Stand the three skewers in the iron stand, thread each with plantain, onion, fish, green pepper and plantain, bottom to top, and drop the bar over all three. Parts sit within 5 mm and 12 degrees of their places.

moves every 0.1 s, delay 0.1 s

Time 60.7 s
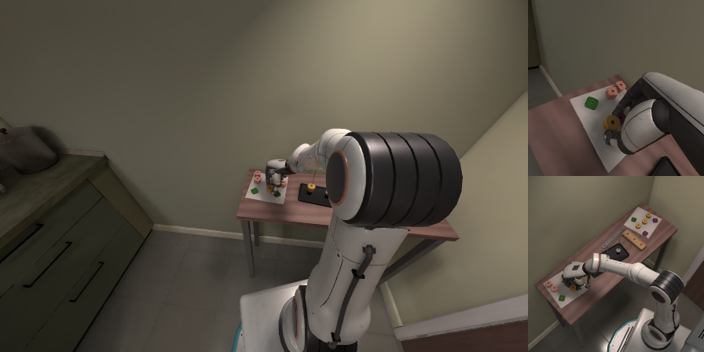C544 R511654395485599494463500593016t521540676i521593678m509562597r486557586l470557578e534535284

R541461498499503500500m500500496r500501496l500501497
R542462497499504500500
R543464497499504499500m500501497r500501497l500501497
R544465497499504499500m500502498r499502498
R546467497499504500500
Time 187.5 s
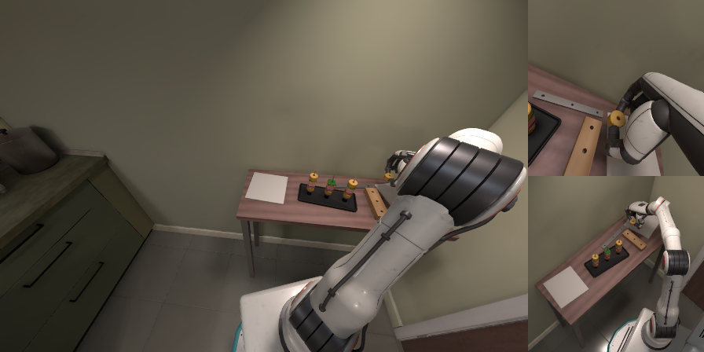C544 R638638391493600502524499597016t524541654i524593656m509564590r486560580l469560572e566545294

R450481499499498501500
R449483500
R448483500
R448485500
R448487500
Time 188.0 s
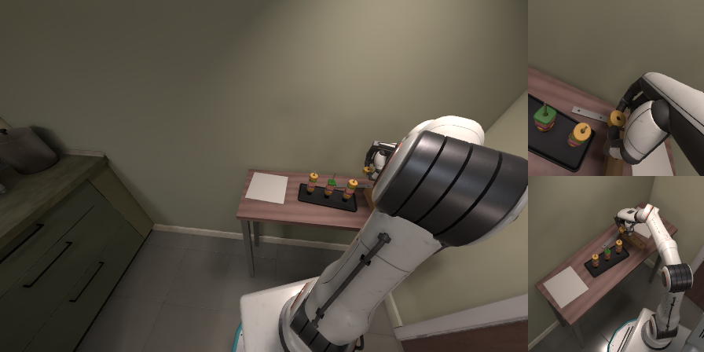C544 R611629391493600502523500597016t524541654i524593656m509564589r486560580l469560572e548536283

R447489500500499501500
R447491500
R452495499
R462499499
R475501500
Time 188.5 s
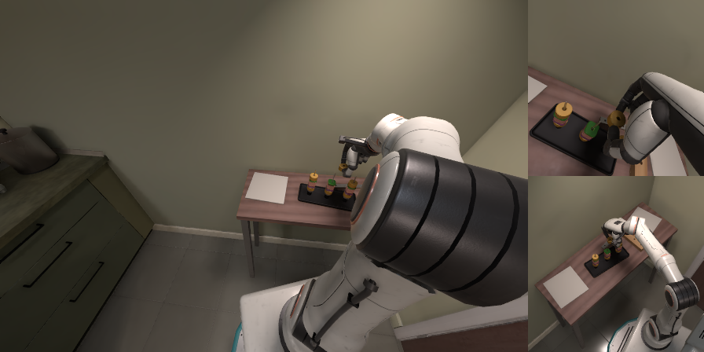C544 R584625391493600502523499597016t524541654i524593656m509564589r486560580l469560572e536534271

R489500500
hold
hold
hold
hold
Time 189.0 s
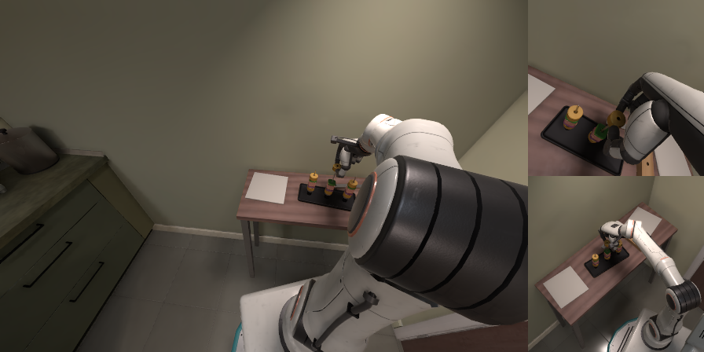C544 R579625391492600502522500597016t524541654i524593656m509564589r486560580l469560572e534533269

hold
hold
R501500500
hold
R500500499
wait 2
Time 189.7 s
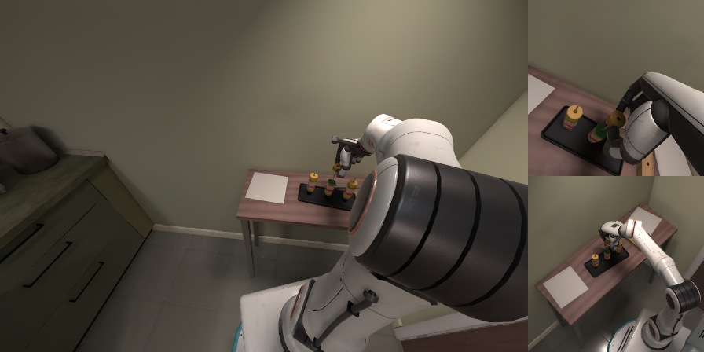C544 R579625391492600502522500597016t524541654i524593656m509564589r486560580l469560572e534533269

R499504499501500501500
R499509498
R500511498501500501500
R500509499
R499509499
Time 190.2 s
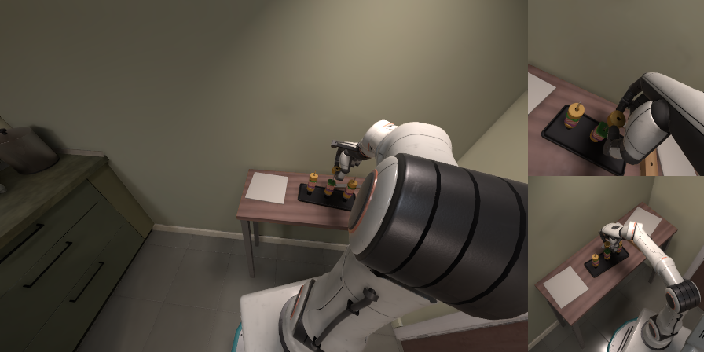C544 R579629391491600503522499597016t524541654i524593656m509564589r486560580l469560572e534533270

R499510499
R500515500
R500522499
R500526499
R499526499
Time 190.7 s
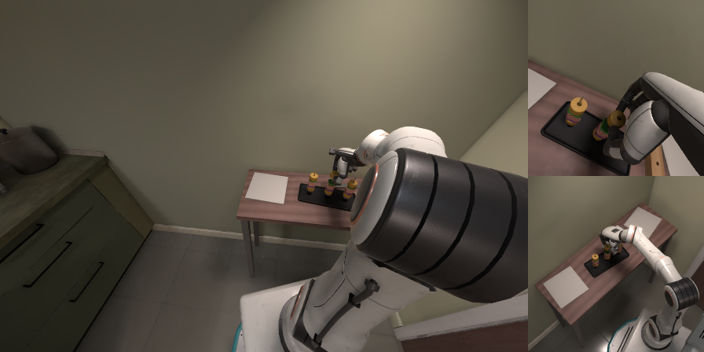C544 R579637391491600503522499598015t524542653i524593655m509564589r486560580l469560572e536534272

R499519499
R500511499
R500505499
hold
hold
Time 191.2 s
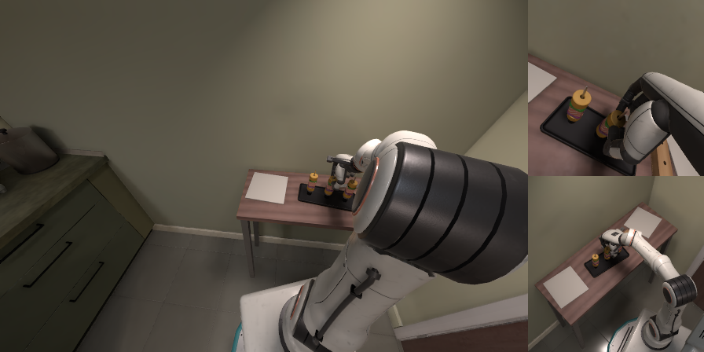C544 R579643391491600503522499597016t524541653i524593655m509564589r486560580l469560572e537534275

hold
Rt500502500i500498500
R499500499t500501500i500499500
Rt500499500i500501500
Rt500498500i500502500
R500500500t500497500i500502500
R501498500t500497500i500503500
R505490502500499500500t499495500i499505500m500499506r500500504l501497503
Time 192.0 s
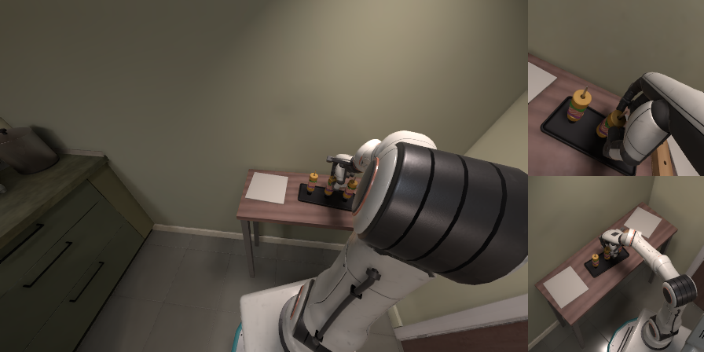C544 R579643391491600503522499597020t524538654i524596655m509564589r486560580l469560572e537534275

R511480505500498500500t499495501i499503501m500498510r500498505l500498504
R520471509500497500500m500498510r500496506l501498508
R528467512500496499500m500500508r500498507l500499505
R535471516499495499500t500499500i500501500m500500506r500499506
R540479518499494499500r500501505l500500502
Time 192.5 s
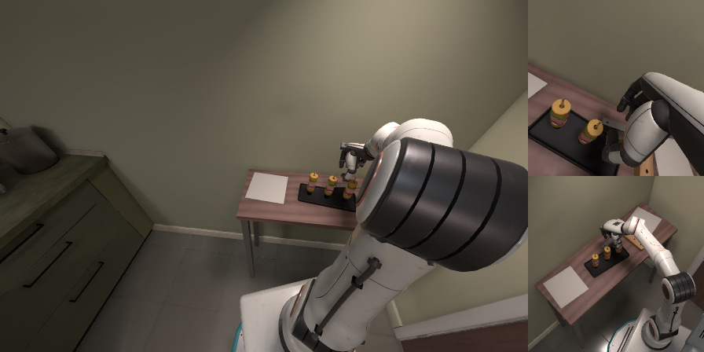C544 R589630395492600503517499599026t523533655i523600656m509561602r486557589l469556580e539534277

R541496519500494499500m500500502r500500503l501500502
R540512518500494499500r500500503l501500502
R535527516500495499500l501500502
R529537513501496499500
R522543510501497499500l500499502
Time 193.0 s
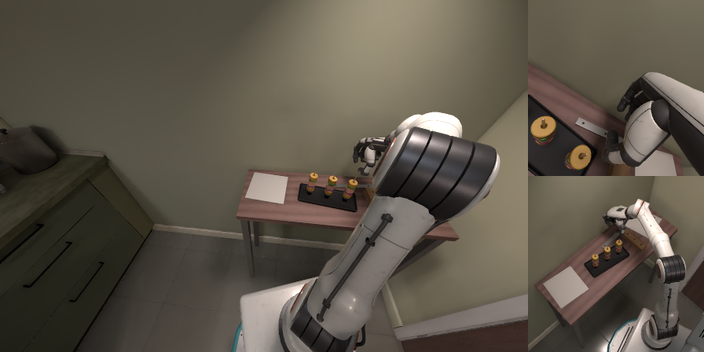C544 R610635405492600500506501600027t523533654i523601656m509561605r486557594l470556583e554540293

R518546508501498499500
R515547507501498499500
R512547505
R507538503501500499500
R504529501
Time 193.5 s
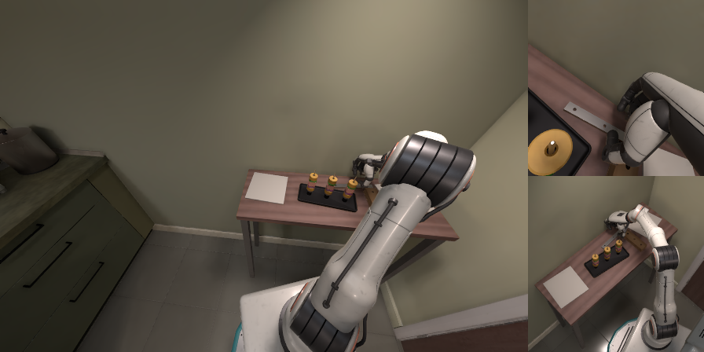C544 R619660409492600499501501600027t523533654i523601656m509562605r486557594l469555585e566550305

R501516500501500499500
hold
hold
hold
hold
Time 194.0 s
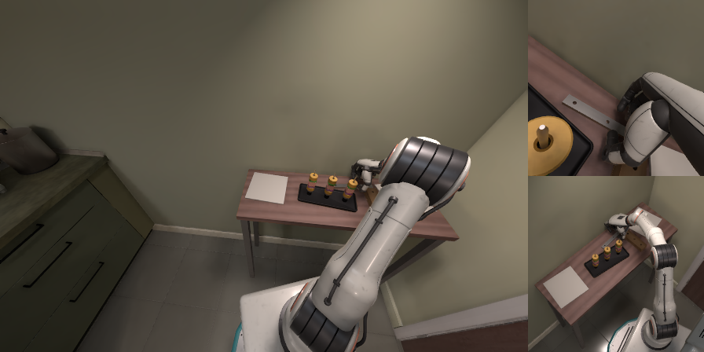C544 R620666409493600500501500600027t523533654i523601656m509561605r486557594l469555585e569553308

hold
hold
R499498499
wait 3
R499508499t501507500i501495500
R498517500500499500500
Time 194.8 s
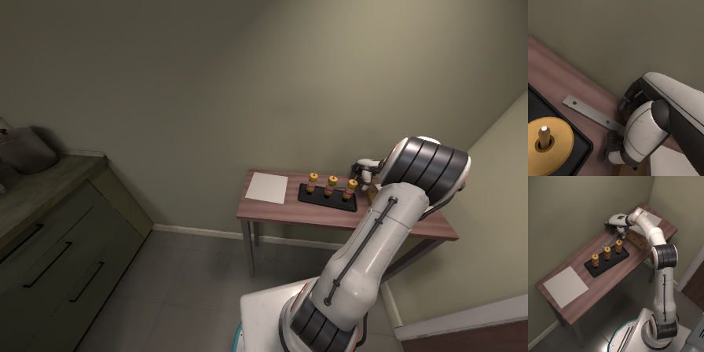C544 R620666410493600500501500600027t523533654i523600656m509561605r486557594l469555585e569553308

R498518500i501495500
R499511499t500498500i500499500
R499505499t500500499i500498499m500500498r500500498l501500498
Rt500499500i500498500m500501500r499500500l501500500
R499499499i500499500
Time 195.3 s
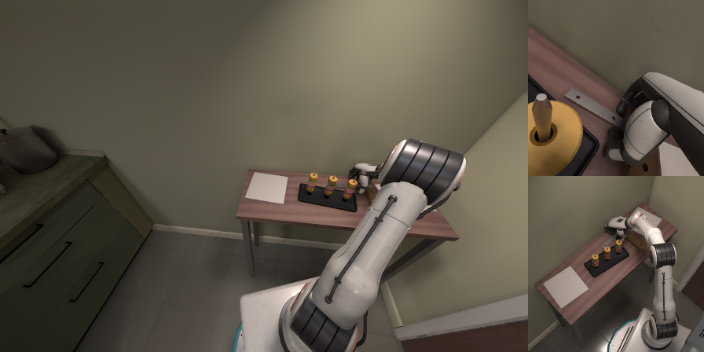C544 R619672410493600500500500600019t524538654i524595656m509562605r486557594l470555584e570555310

Rt500502500i500497500m500500499r500500499l500501499
Rt500506498i500494498m500500495r500500496l501500496
Rt501510497i502490497r500500496l501501496
Rt501514496i502488495m500500495r500500496l501501496
Rt501511497i502490496m500500496r500500496l501501496
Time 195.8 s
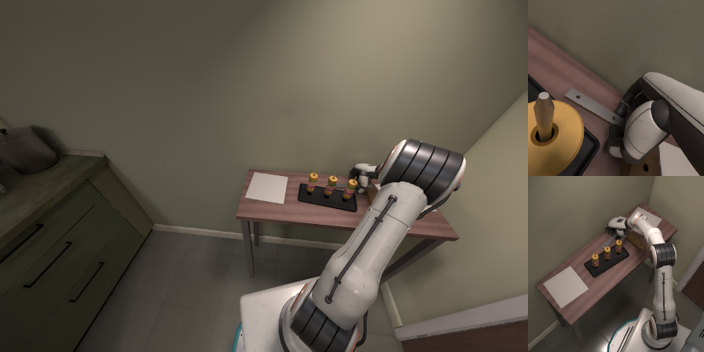C544 R619673410493600500500500600007t525545652i526586654m509562600r486557590l470556580e570555310

R500498499t501511497i501490497m500500496r500501496
R500493499m500500496r500501496l500501497
R499485499t501512495i502487495m500500496r500501496l500501497
R498472499t501513494i502486494m500500496r500501496l500501497
R497461498t501514494m500501496r500501497l500501497
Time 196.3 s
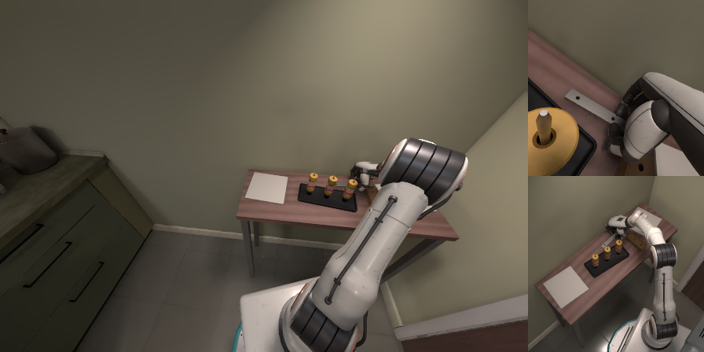C544 R619668409493600500500500600006t525547654i525586656m509562593r486558583l470558575e570554309

R494453496500501500500
R490449495500502500500m500502498r499502498l500501499
R485449492500502500500
R480451490499503500500
R473456487499504500500i503486493r500502499
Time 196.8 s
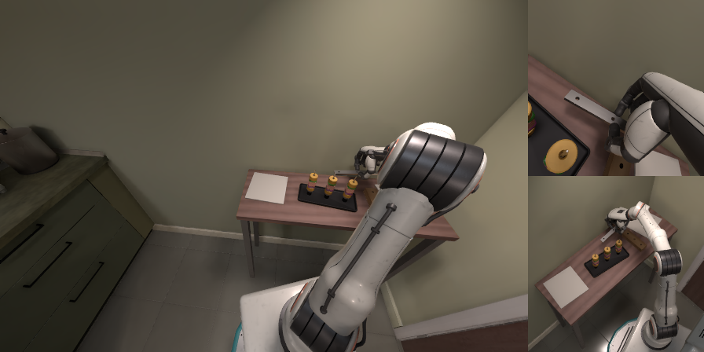C544 R615643407494600501504499600007t524547654i525586656m509564589r486560580l469559573e561545300

R468460484499505500500
R462466481500506501500
R459473479500507501500
R456483478499507501500
R455491478499507500500
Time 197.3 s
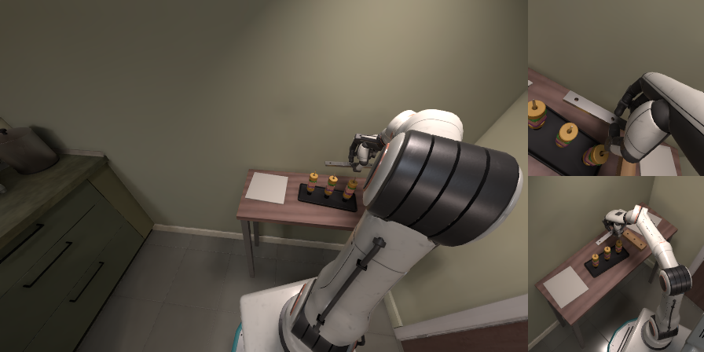C544 R596625398494600502515499599007t524547654i526585656m509564589r486561580l469559572e544536283

R461499481499506500500
R472503486499504501500
R485504492499502501500
hold
hold
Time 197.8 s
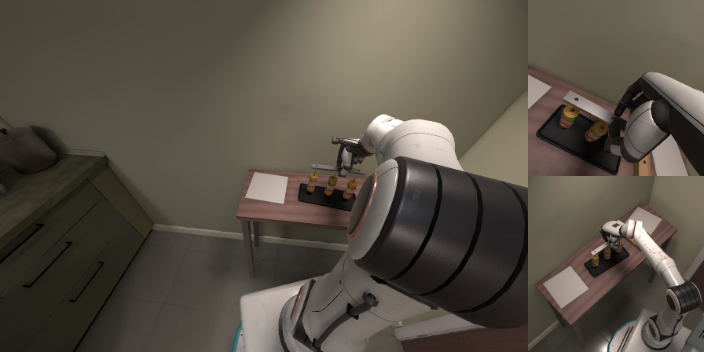C544 R581625390494600502524499597007t524547654i526585656m509564589r486561580l469559572e534533269

hold
hold
hold
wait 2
R500506500497502503500
R501511501496503506500
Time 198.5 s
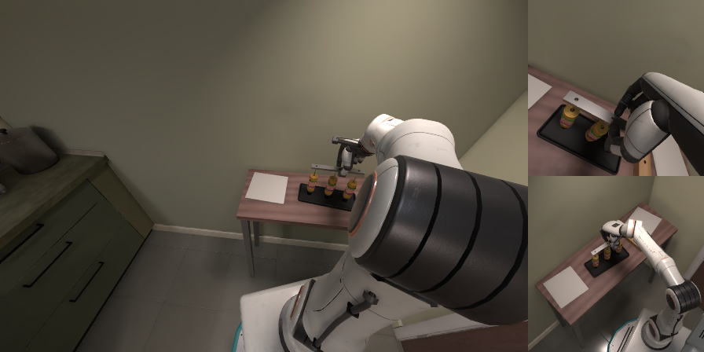C544 R581625391494600502523500597007t524547654i526585656m509564589r486561580l469559572e534533269

R501511501497502504500
R500506500
R499505499500500500500
R500505499
R500505499
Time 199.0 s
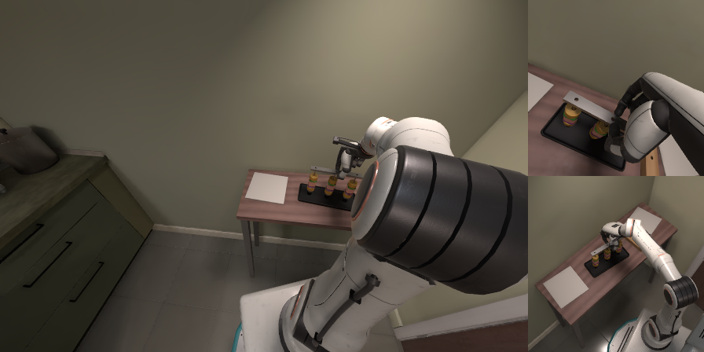C544 R581630391488599498526505596007t524547654i526585656m509564589r486561580l469559572e536534273

R500505499
hold
R500501500
hold
hold
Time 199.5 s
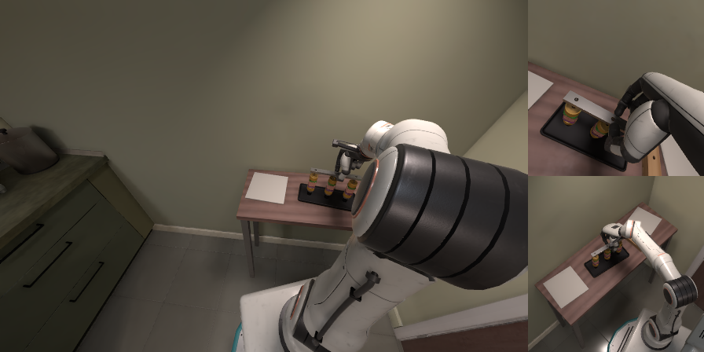C544 R581632391488599498526505596007t524547654i526585656m509564589r486561580l469559572e537534274

R499508499
R499516499
R500515499
R500507500
R500502499
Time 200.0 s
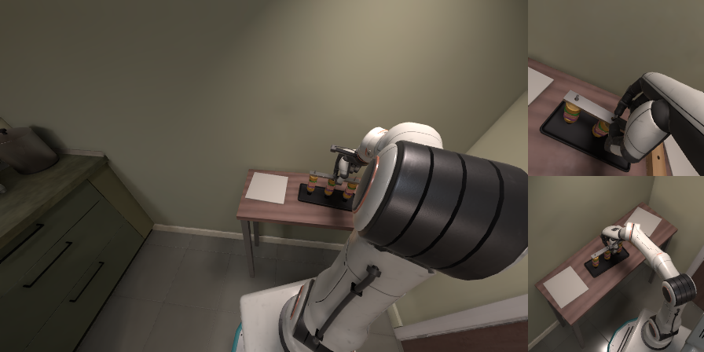C544 R581638391488599498526505596007t524547654i526585656m509564589r486561580l469559572e538534275

hold
R500502499
hold
Rt502511495i501490496
Rt500504499i500496499
R500501499t500499500i500501500
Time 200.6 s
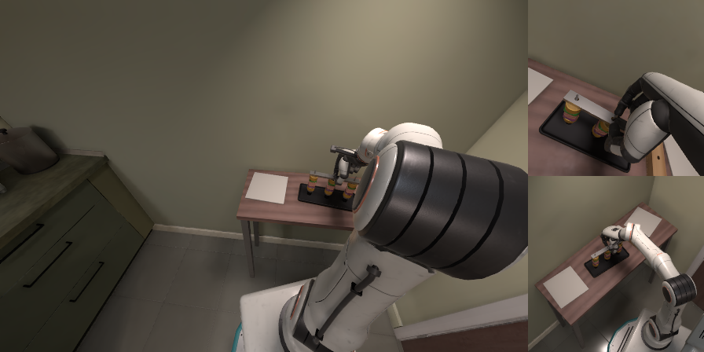C544 R581638391488599498526505596007t524547654i526585656m509564589r486561580l469559572e538534275

Rt500498500
R499500499t500498500i500502500
Rt500497500i500503500
R500497499t500494501i499507500m500499502r500499502l500499502
R500488499t499489502i498512500m500499508r500500505l500500504
R499476497t499489502i498511500m500499508r500499506l500499505
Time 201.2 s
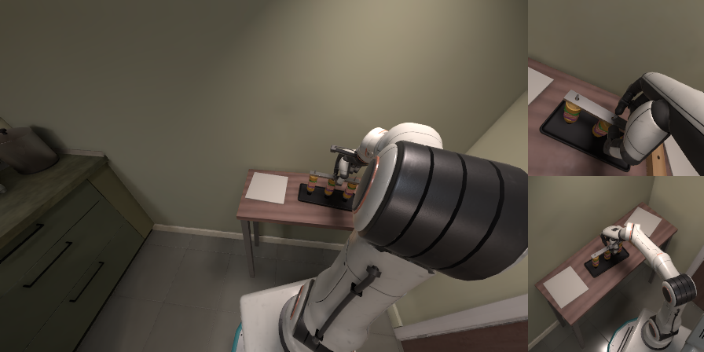C544 R581637390488599498526505596016t524541655i525592656m509564591r486560581l469559574e538534275

R496467486m500500509r500499504l502496506
R493462474t500497498m500499507r500496506l502496505
R491461466m500499507r500498507l501498504
R491464465t500500499r500498505l500501504
R492474470r500500503l500500502
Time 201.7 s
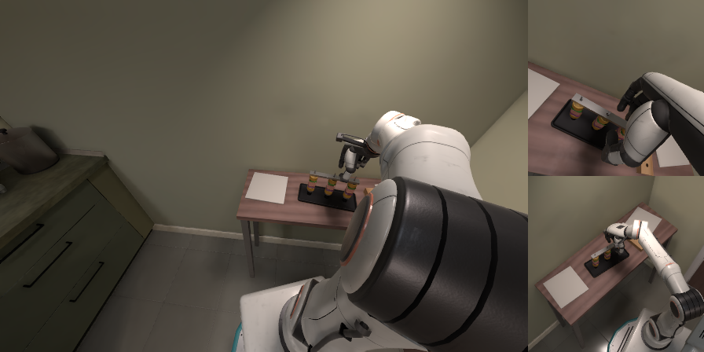C544 R578619379489599499527504596028t524532654i524601656m509562604r486557591l470555582e530534262

R494486478r500500502l500500502
R497495487
hold
Rl501500500
hold
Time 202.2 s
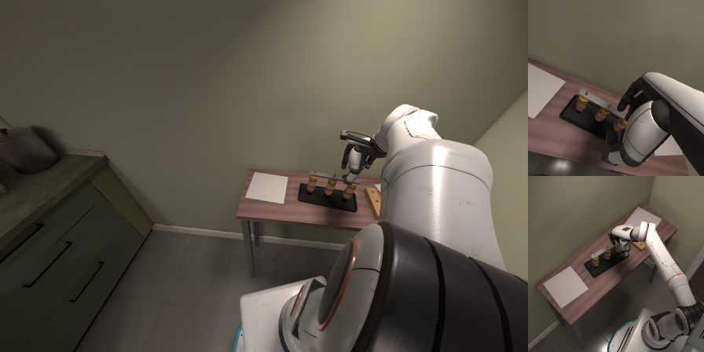C543 R576613371489599498526505596028t524532655i524601656m509562605r486557594l469555585e524535253

hold
hold
hold
hold
hold
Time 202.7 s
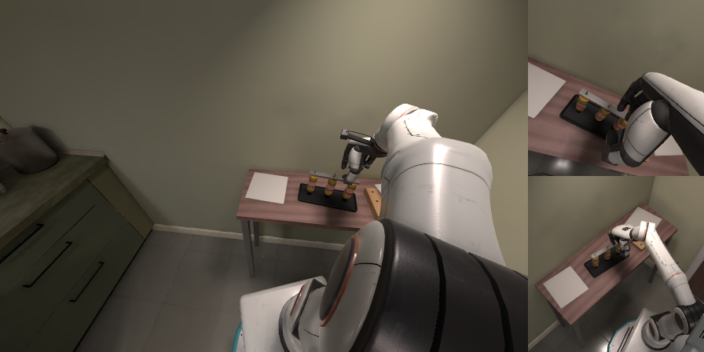C544 R576613371488599498526505596028t524532655i524601656m509562605r486557594l470555584e524535253

hold
hold
hold
hold
hold
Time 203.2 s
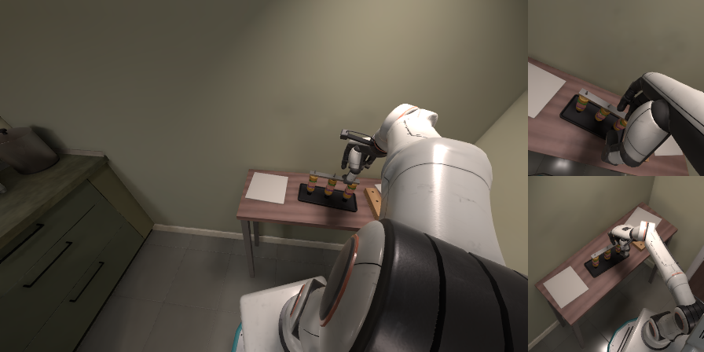C544 R576613371488599498526505596028t524532655i524601656m509562605r486557594l470555584e524535253

done
